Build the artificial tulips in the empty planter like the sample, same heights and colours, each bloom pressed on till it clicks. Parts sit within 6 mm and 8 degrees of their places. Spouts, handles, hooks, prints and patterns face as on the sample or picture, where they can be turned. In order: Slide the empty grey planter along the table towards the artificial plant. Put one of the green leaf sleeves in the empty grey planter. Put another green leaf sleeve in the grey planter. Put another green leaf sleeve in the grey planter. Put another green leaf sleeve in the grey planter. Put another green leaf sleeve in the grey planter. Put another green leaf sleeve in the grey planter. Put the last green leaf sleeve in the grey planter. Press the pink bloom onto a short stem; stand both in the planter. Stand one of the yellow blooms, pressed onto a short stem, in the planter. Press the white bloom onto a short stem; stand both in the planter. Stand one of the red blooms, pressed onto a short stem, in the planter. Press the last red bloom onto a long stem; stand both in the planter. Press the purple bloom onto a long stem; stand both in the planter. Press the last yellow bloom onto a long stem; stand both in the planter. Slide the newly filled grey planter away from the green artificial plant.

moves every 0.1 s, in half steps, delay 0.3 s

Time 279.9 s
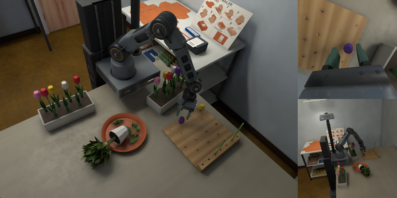C550 R561742422486593465407499537047e524627463

R500560500
R500556500
R500544500
R500524500
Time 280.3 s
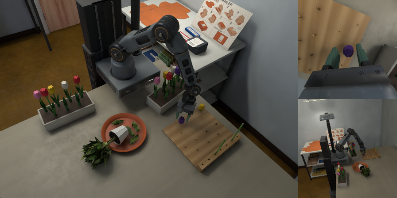C550 R561747422485593465407499537047e528632461

hold
hold
R500500500500500500474
hold
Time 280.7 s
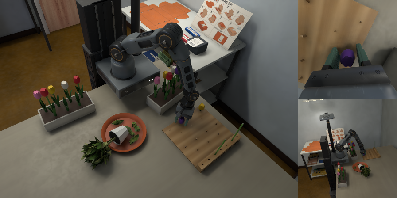C550 R561758422485593465407499537047e532638458

hold
hold
hold
hold
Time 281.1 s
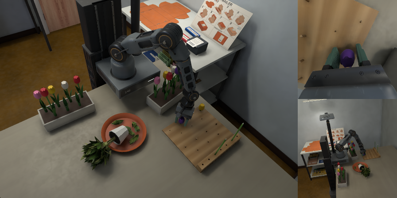C550 R561758422485593465407499537041e532638458

hold
hold
R500482500
R501464498498498499494
R509450487498494499500
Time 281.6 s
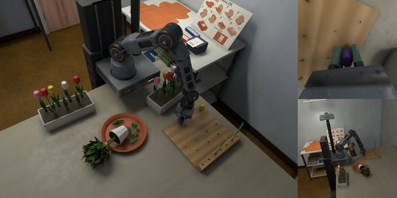C550 R561758422485593465407499537026e532638458

R521446473500488500500
R532438456502484501500
R540430445500480500500
R545428438500478500500
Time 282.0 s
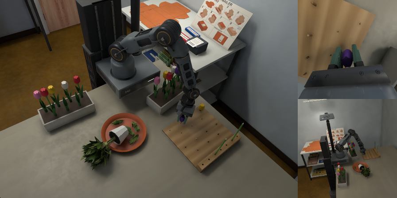C550 R562752421487592464407500536026e529634460

R548428435500478500500
R549430434500478500500
R549432434500478500500
R549434434500478500500
